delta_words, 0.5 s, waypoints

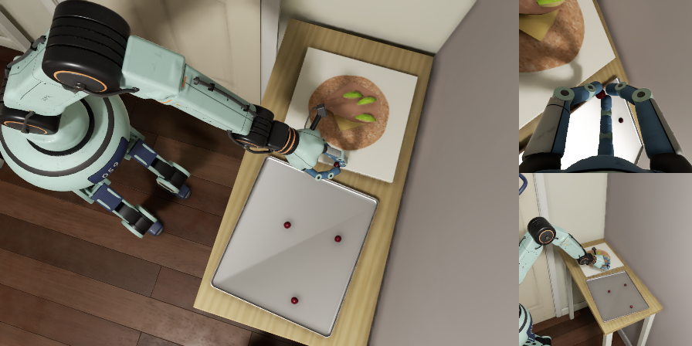R 179 952 271, 78 61 -13, 15 -39 -91, 10, tips 0 -15 146, 8 5 145, -13 9 147. Base. Camera 1036, 0 97 25, 100 0 0

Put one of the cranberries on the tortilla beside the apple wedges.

R right 37 down 1 away 109 ccw 12 tipleft 1 close 10t500503499i500500500m502496499
